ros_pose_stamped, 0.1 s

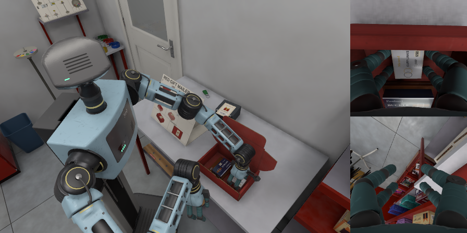R 411 -137 165, 22 -18 -96, 14 98 -15, 40, tips 18 -28 131, 19 28 131, -19 28 131, -19 -28 131. L 568 92 17, -1 0 -100, -57 -82 0, 55, tips 19 35 131, 19 -36 131, -19 -36 131, -19 34 131. Base. Camera 446 -462 991, -19 69 -70, 98 19 -8
right_pose: {position: {x: 0.4111, y: -0.1371, z: 0.1654}, orientation: {x: 0.061, y: 0.988, z: -0.082, w: 0.115}}
right_gripper: {position: 0.0401}
right_thumb: {thumb_x: 0.0181, thumb_y: -0.0280, thumb_z: 0.1315}
right_index: {index_x: 0.0186, index_y: 0.0283, index_z: 0.1309}
right_middle: {middle_x: -0.0186, middle_y: 0.0284, middle_z: 0.1312}
right_ring: {ring_x: -0.0186, ring_y: -0.0279, ring_z: 0.1312}
left_pose: {position: {x: 0.5680, y: 0.0920, z: 0.0174}, orientation: {x: -0.955, y: 0.297, z: 0.003, w: 0.000}}
left_gripper: {position: 0.0549}
left_thumb: {thumb_x: 0.0188, thumb_y: 0.0346, thumb_z: 0.1308}
left_index: {index_x: 0.0186, index_y: -0.0365, index_z: 0.1309}
left_middle: {middle_x: -0.0186, middle_y: -0.0359, middle_z: 0.1311}
left_ring: {ring_x: -0.0186, ring_y: 0.0345, ring_z: 0.1311}
base: {forward: 0.0000, left: 0.0000, turn_left: 0.000}

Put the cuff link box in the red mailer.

right_pose: {position: {x: 0.4111, y: -0.1372, z: 0.1654}, orientation: {x: 0.061, y: 0.988, z: -0.082, w: 0.115}}
right_gripper: {position: 0.0400}
right_thumb: {thumb_x: 0.0181, thumb_y: -0.0278, thumb_z: 0.1314}
right_index: {index_x: 0.0186, index_y: 0.0283, index_z: 0.1317}
right_middle: {middle_x: -0.0186, middle_y: 0.0281, middle_z: 0.1312}
right_ring: {ring_x: -0.0186, ring_y: -0.0276, ring_z: 0.1311}
left_pose: {position: {x: 0.5680, y: 0.0920, z: 0.0170}, orientation: {x: -0.955, y: 0.297, z: 0.003, w: 0.000}}
left_gripper: {position: 0.0648}
left_thumb: {thumb_x: 0.0188, thumb_y: 0.0387, thumb_z: 0.1308}
left_index: {index_x: 0.0186, index_y: -0.0421, index_z: 0.1309}
left_middle: {middle_x: -0.0186, middle_y: -0.0398, middle_z: 0.1312}
left_ring: {ring_x: -0.0186, ring_y: 0.0390, ring_z: 0.1311}
